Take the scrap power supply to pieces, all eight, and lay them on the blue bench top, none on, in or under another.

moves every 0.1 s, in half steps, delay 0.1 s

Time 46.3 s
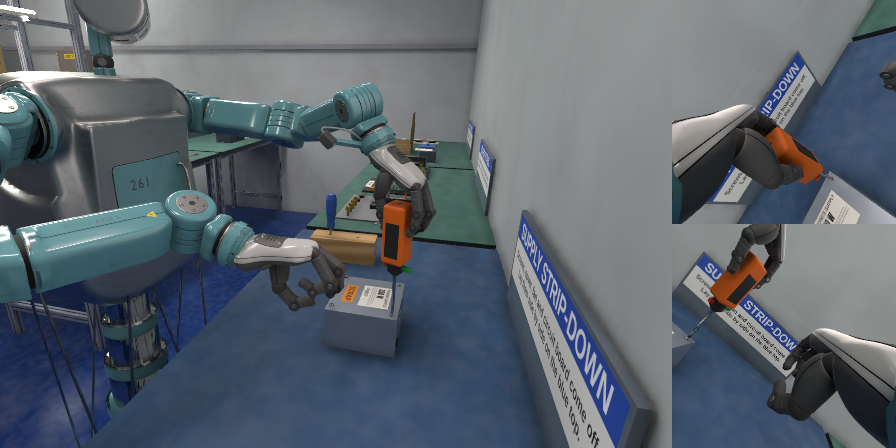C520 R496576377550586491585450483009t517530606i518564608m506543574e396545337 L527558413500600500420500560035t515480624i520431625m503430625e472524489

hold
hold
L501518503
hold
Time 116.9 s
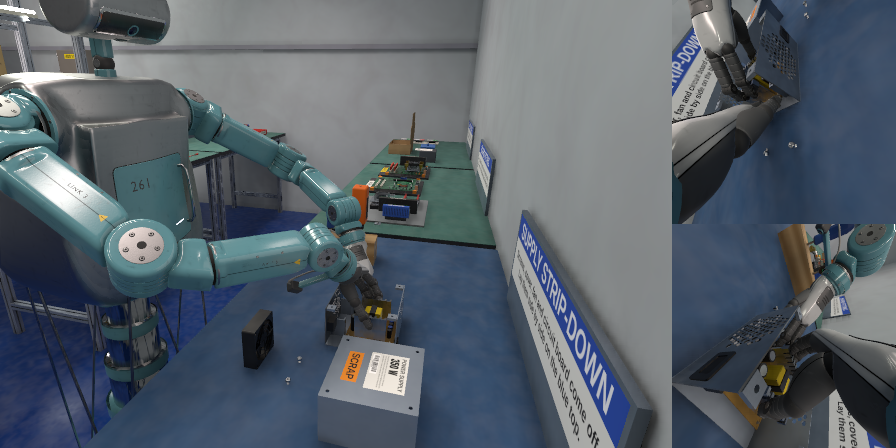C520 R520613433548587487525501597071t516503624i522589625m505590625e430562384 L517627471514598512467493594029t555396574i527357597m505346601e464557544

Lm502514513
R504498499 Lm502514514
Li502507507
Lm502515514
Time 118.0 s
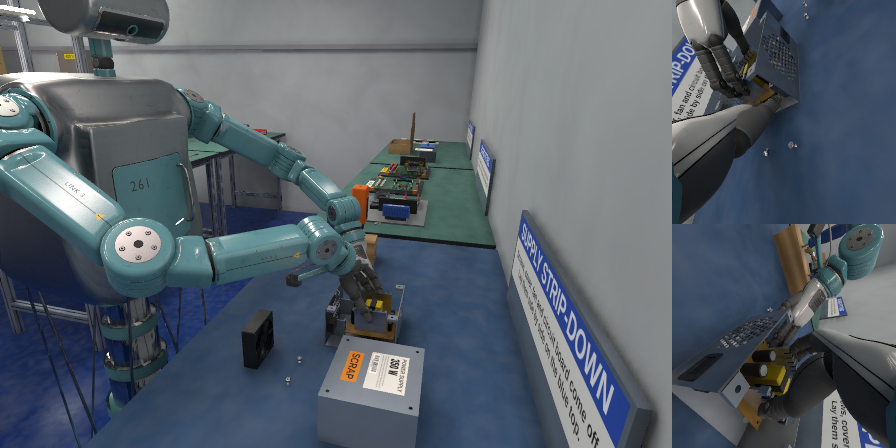C520 R519609433549586487525500597071t516504624i521589625m504590625e430562383 L517627471515598513466493594029t555396574i527357598m504346601e464556544

Li502505505m503515514
R502492499 L493532513
R502476499 L493524511m502515514
R504456499 L493514511
R504438499 L492502509m502515514
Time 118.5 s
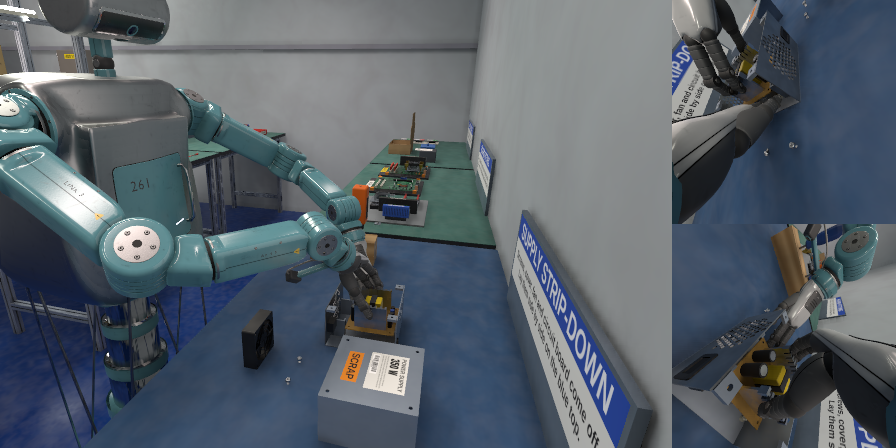C520 R519606433549586487525500597071t516504624i521589625m504590625e430561382 L517626471514598514466492594029t555396574i527358598m504346602e464556544

R501424502 L495488510i502504504
R497416503e513464481 L497476516m503514513
R480430508e505474475 L502464527i500499499
R448460521 L509448543i499496496m501509507
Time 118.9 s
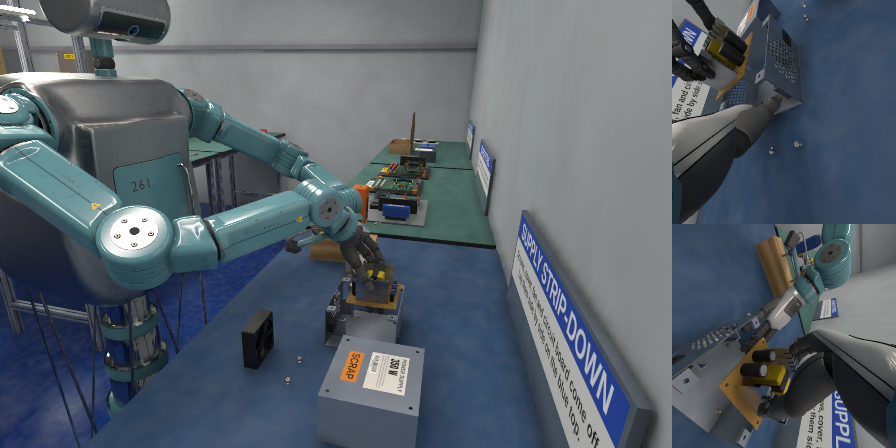C520 R519590433549586487525500597071t516503624i521589625m504590625e432555378 L516622473511597520467485593021t555396574i529362602m506358613e466554544

R420486531 L514432552i498495495m499495496
R408496535 L512422553m498489491e499452544
R406500536 L513416548m498488490
R408500535501500502500 L516410543500498500500m499492492
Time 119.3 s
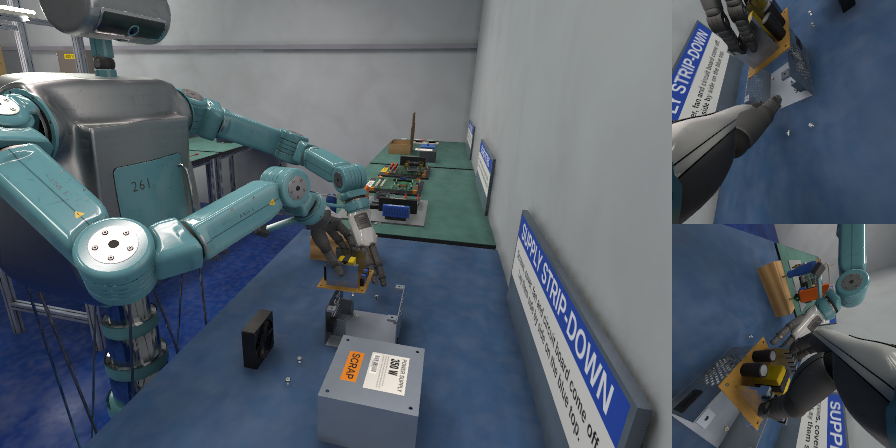C520 R500587440549586487525500597071t516503624i521589625m504590625e426559371 L520605485511597522467483593027t555396574i527357597m505352608e466544554

R409504537 L517414541494488495500m499495494
R411510536 L518428538484472488500
R424528530 L520442538476458482500
R452558519 L524448537473454479500
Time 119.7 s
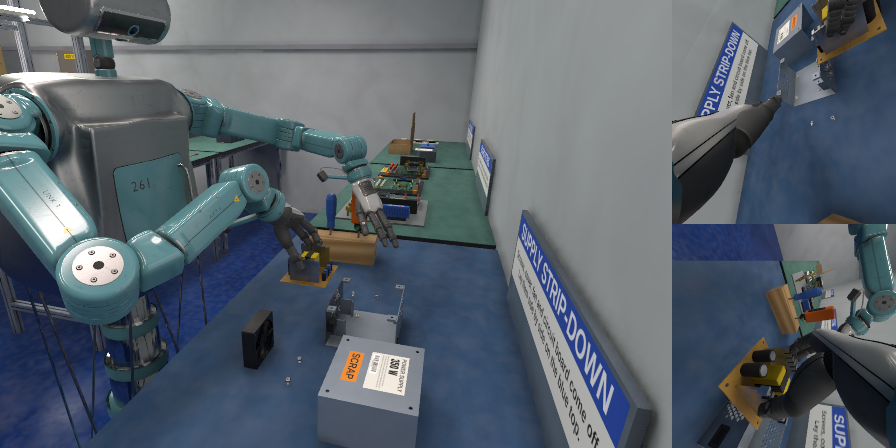C520 R484589447549586487525500597071t516504624i521589625m504590625e422564370 L523590492514598516453492588029t555396574i527357597m504347603e463539561

R478580509 L526448536473454479500
R492590502 L526448536474454479500
R498584501 L523454533477458480500
R500568500 L517464526481466485500
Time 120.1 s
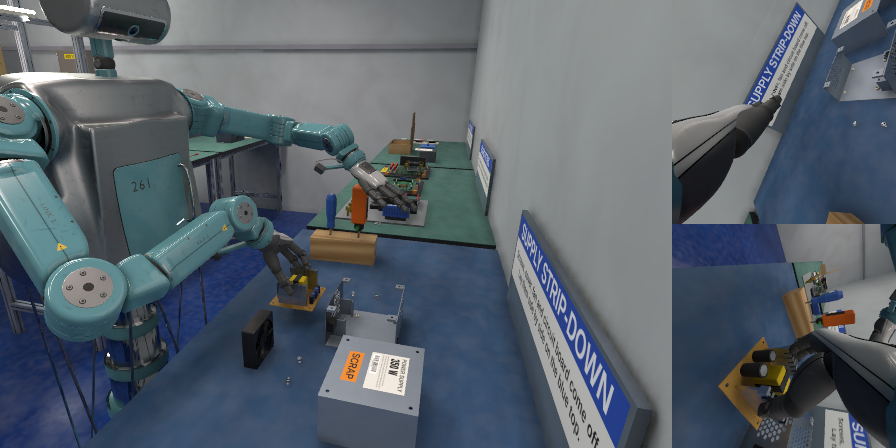C520 R479606449548587487526500597071t516504624i521589625m504590625e415572371 L529579499526597503427517567029t555396574i527357597m504347602e455537571

R500548500 L512476517487478492500
R500528500 L504490507494490495500
R500514500
L500502500500500500500
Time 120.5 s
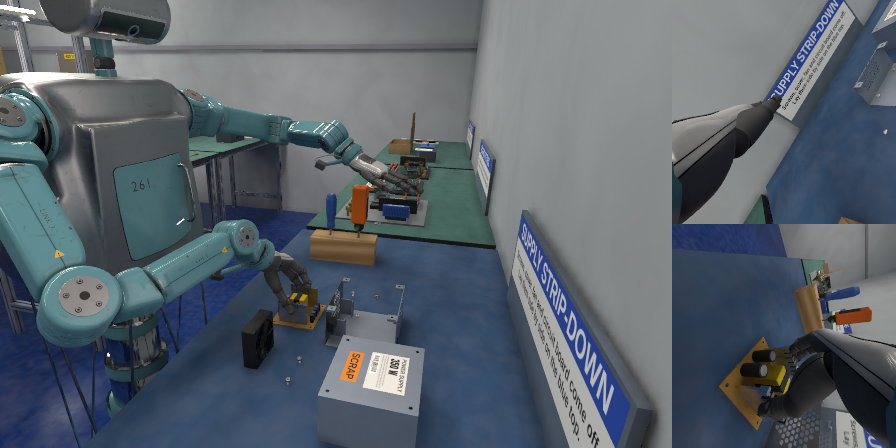C520 R479615449548587487525500597071t515504624i521589625m504590625e411575372 L531574502532595499420527554029t555396574i527357597m504347602e452536574

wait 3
R500502500t501533496i500478498m500489499
Rt500503500i500498500m500499500
Rt500499500i500501500m500501500
R499502498t500499500i500502500m500502500
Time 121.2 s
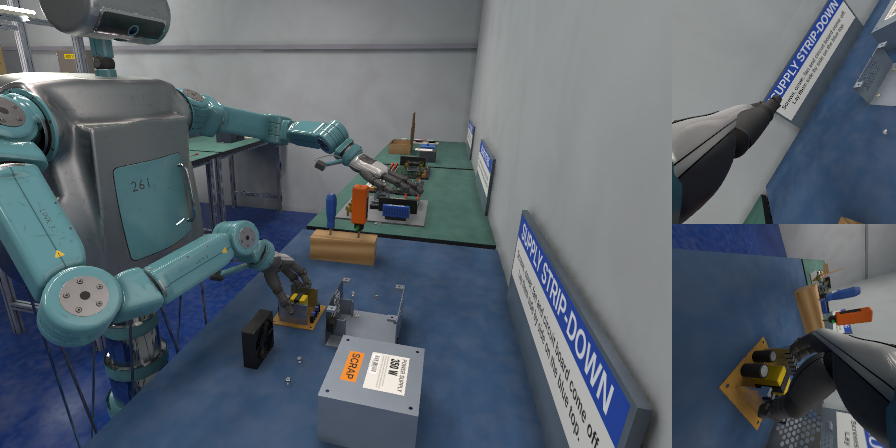C520 R479615449548587487525500597072t515502624i521590625m504590625e411575372 L531574502531595499420527554029t555396574i527357597m504347602e452536574

Rt500499500i500502500m500502500
Rt500499500i500502500m500502500
Rt501493499i500507500m500507500
Rt501490499i500510500m500512500
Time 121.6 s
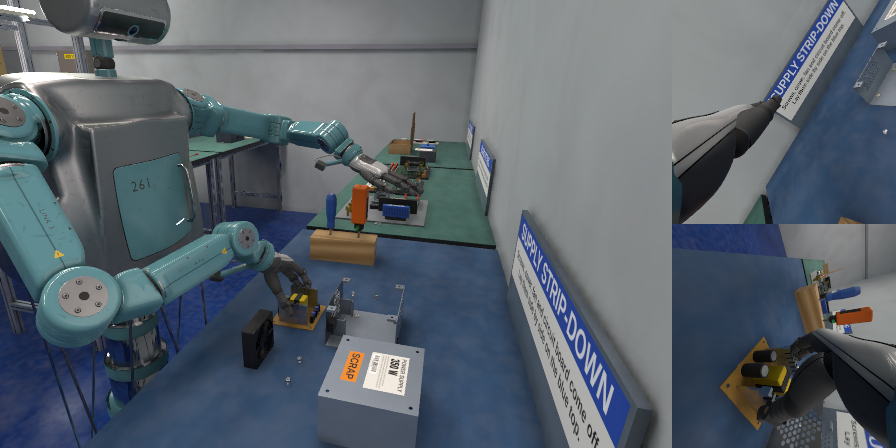C520 R479616449548587488525500597078t515500624i521593625m504593625e411575372 L531574502531595499420527554029t555396574i527357597m504347602e452536574

Rt501488499i500509500m500512500
Rt500492499i500507499
hold
hold
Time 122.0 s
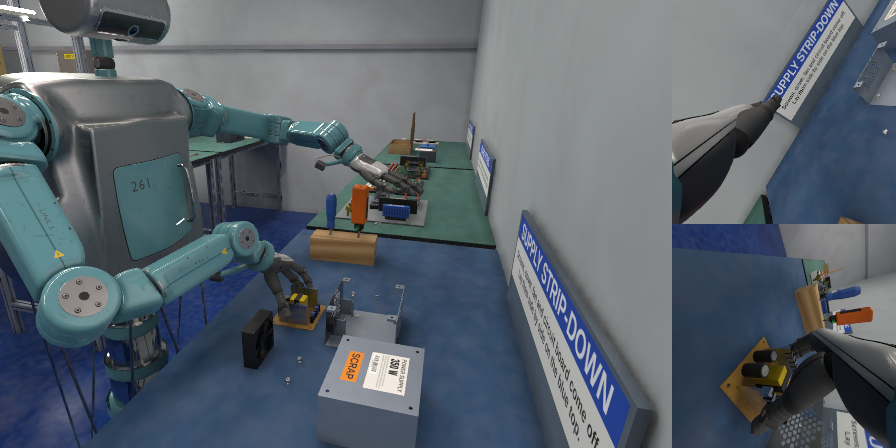C520 R479616449548587487525500597096t515487623i521604625m504606625e411575372 L531574502531595499420527554029t555396574i527357597m504347602e452536574

hold
Rt500501500
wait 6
R500494500
R500478500
R500456500
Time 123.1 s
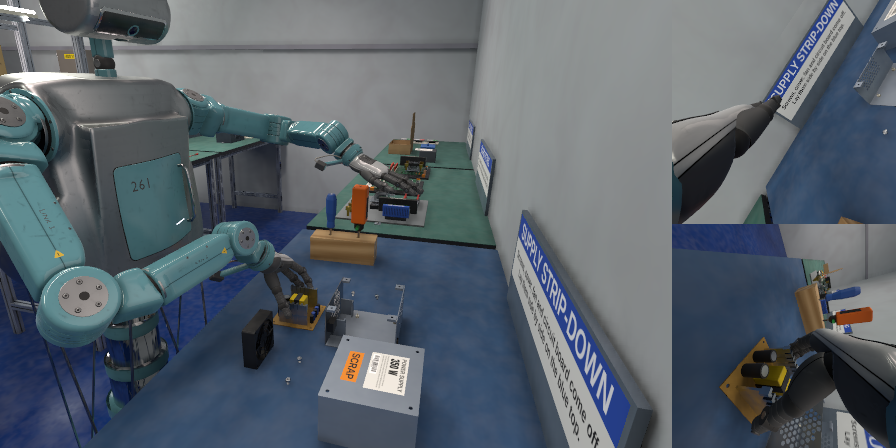C520 R479615449548587488525500597096t515488623i521606624m504606625e411575372 L531575502531595499420527554029t555396574i527357597m504347602e452536574

R501434497
R504422486
R508418464
R514418443
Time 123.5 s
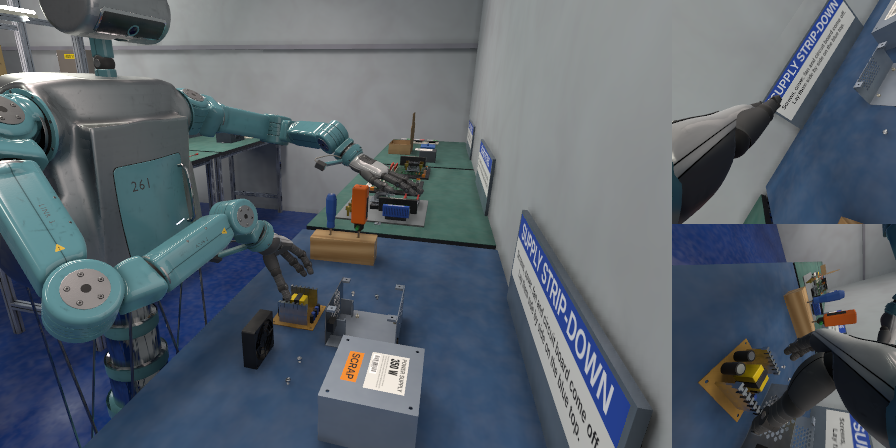C520 R479603448548587488525500597096t515488623i521606624m504606625e415571370 L531575502531595499420527554029t555396574i527357597m504347602e452536574

R516422432
R517424428
R518424425
R516430432
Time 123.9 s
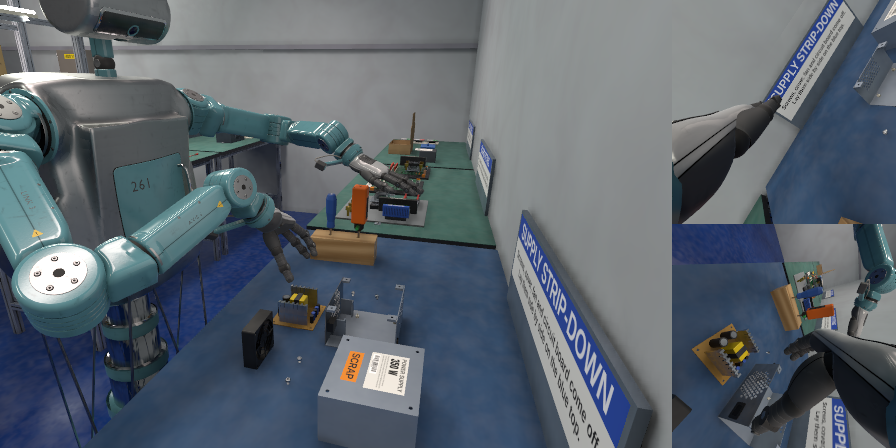C520 R482585434548587488525500597096t515488623i521606624m504606625e416561360 L531575502531595499420527554029t555396574i527357597m504347602e452536574

R513446448
R508466466
R504484486
hold
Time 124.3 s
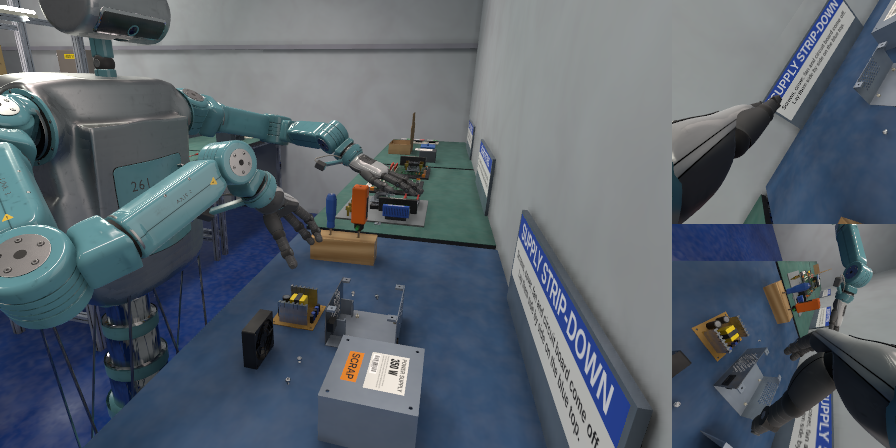C520 R485573422548587488525500597096t515488623i521606624m504606625e415553352 L531575502531595499420527554029t555396574i527357597m504347602e452536574

R500500500
hold
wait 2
R498500501
hold
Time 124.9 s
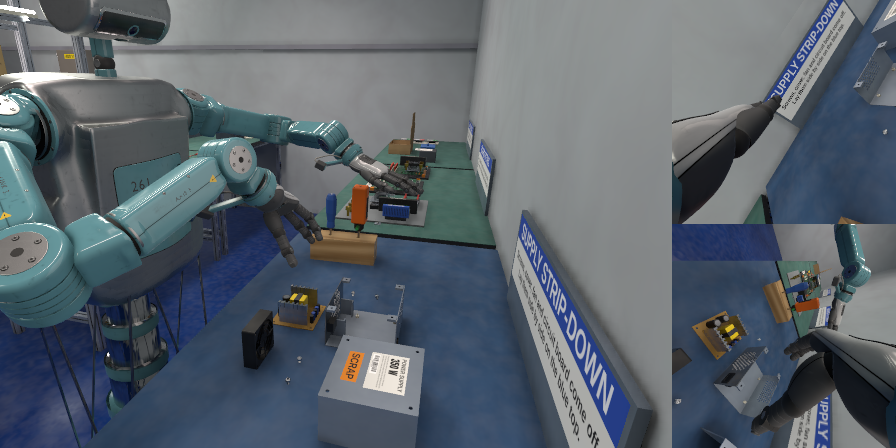C520 R485573422548587488525500597096t515488623i521606624m504606625e415553352 L531575502531595499420527554029t555396574i527357597m504347602e452536574

hold
hold
hold
hold
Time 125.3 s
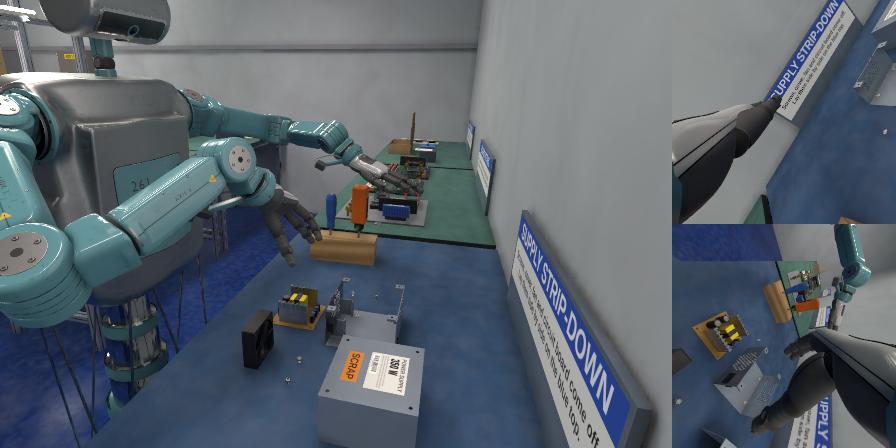C520 R485573422548587487525500597096t515488623i521606624m504606625e415553352 L531575502531595499420527554029t555396574i527357597m504347602e452536574

hold
hold
hold
hold
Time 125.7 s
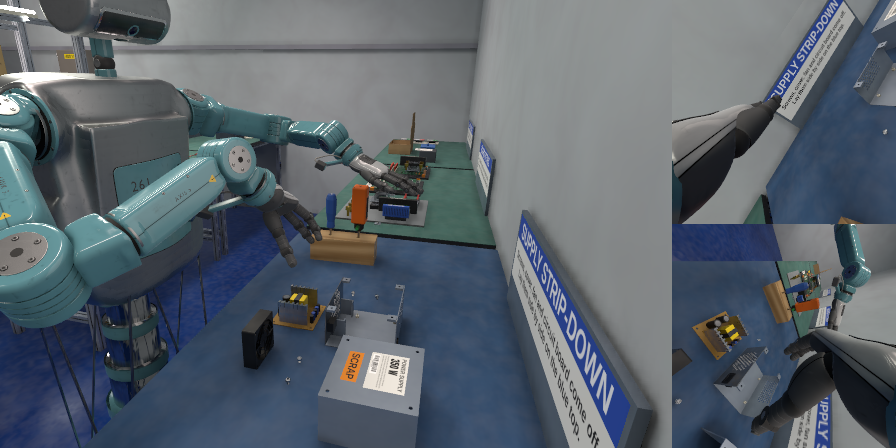C520 R485573422548587487525500597096t515488623i521606624m504606625e415553352 L531575502531595499420527554029t555396574i527357597m504347602e452536574

done
